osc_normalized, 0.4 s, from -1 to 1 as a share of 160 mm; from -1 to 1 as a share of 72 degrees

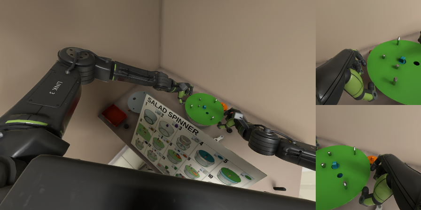R 401 -261 92, 29 41 -86, 86 -50 5, 29, tips 17 16 107, 16 78 108, 6 44 74, -10 40 66, -22 39 60. L 499 -97 94, -18 -43 -88, -86 51 -7, 29, tips 16 -16 107, 16 -77 108, 6 -44 74, -10 -40 66, -22 -39 60. Base. Head 9 56. Camera 93 8 611, 55 8 -83, 15 -99 0

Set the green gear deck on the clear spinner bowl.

[0.000, 0.000, -0.003, 0.000, 0.000, 0.000, 0.40, -0.011, 0.007, 0.006, 0.000, 0.000, 0.000, 0.000, 0.000, 0.000, 0.000, 0.000, 0.000, 0.000, 0.000, 0.000, 0.000, 0.000, -0.003, 0.000, 0.000, 0.000, 0.42, 0.000, 0.000, 0.000, 0.000, 0.000, 0.000, 0.000, 0.000, 0.000, 0.000, 0.000, 0.000, 0.000, 0.000, 0.000, 0.000, 0.000, 0.000, 0.000, 0.000]
